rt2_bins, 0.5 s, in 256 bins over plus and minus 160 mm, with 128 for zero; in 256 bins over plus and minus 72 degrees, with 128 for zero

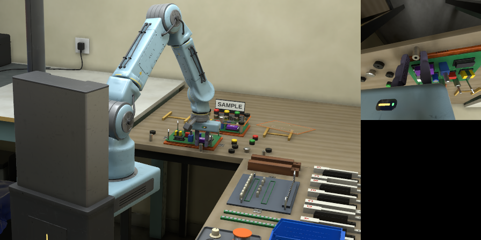R 525 -53 33, 0 0 -100, -25 97 0, 24. Base. Camera -1338 -1069 775, 82 48 -30, 52 -85 4

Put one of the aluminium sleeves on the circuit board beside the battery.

0 128 126 120 128 128 128 169 128 128 128
